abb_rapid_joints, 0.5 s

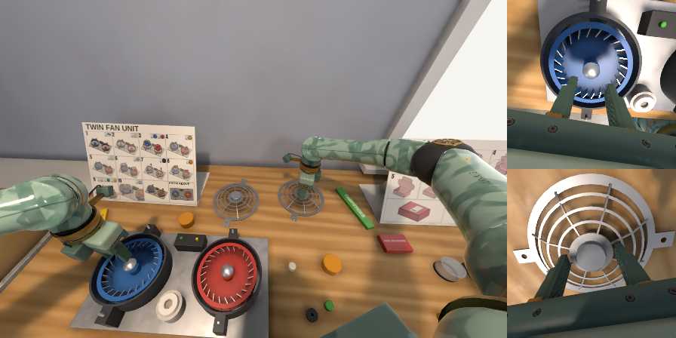R joints 80 51 -97 76 107 -81 -2, 522 -369 835, 0 0 -100, 79 -61 0, 62. L joints 100 50 -108 116 111 -89 -118, 425 219 942, 1 0 -100, -50 -86 0, 39. Torso joints 341. Base. Camera 144 -28 1384, 70 -25 -67, -34 -94 0
T_ROB_R: MoveAbsJ [79.8,50.8,-96.8,76.3,107.0,-80.7,-1.8], vmax, fine, tool0;
T_ROB_R: g_MoveTo 62.2;
T_ROB_L: MoveAbsJ [100.3,49.8,-108.0,115.8,111.3,-89.2,-117.6], vmax, fine, tool0;
T_ROB_L: g_MoveTo 38.7;
Set_torso [341.2];
Set_base [0.0,0.0,0.0];

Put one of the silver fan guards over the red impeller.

T_ROB_R: MoveAbsJ [80.3,51.0,-96.8,76.7,107.4,-81.4,-1.4], vmax, fine, tool0;
T_ROB_R: g_MoveTo 29.0;
Set_base [0.0,0.1,0.0];
